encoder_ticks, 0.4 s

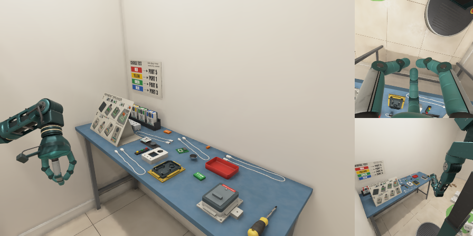R joints 29 5 111 -39 -94 -124, 347 -236 978, 0 -6 -100, 10 99 -6, 14, tips 0 -18 151, 12 7 150, -12 7 150. Torso joints 822. Base. Camera 377 -942 1404, 50 80 -33, 85 -53 0
2374,2105,3311,1599,973,640,14,0,-18,151,12,7,150,-12,7,150,822,0,0,2048

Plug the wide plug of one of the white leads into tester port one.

2371,2109,3305,1597,972,642,24,0,-20,153,17,10,152,-17,10,152,822,81,3,2093
